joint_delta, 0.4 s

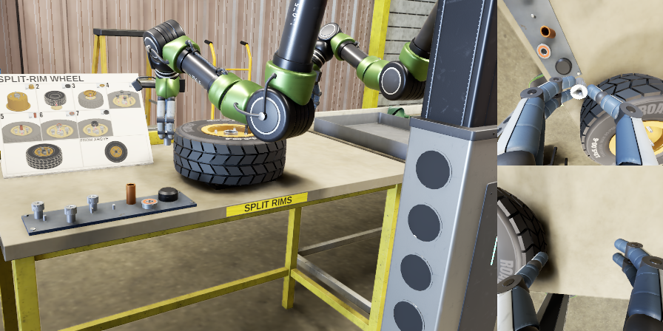R joints 6 22 90 44 -107 84, 623 -197 187, 22 4 -98, 17 -99 0, 99, tips 0 -58 146, 12 58 147, -12 57 147. L joints 18 4 112 28 -86 138, 515 310 168, 0 1 -100, 88 -48 0, 16, tips 0 17 145, 12 -15 146, -12 -16 146. Torso joints 768. Base. Camera -568 777 436, 80 -53 -29, -54 -84 5

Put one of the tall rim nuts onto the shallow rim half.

Rt500500500i500500500m500500500 L337552482414528648485t500492497i500507498m500506498 B500500500
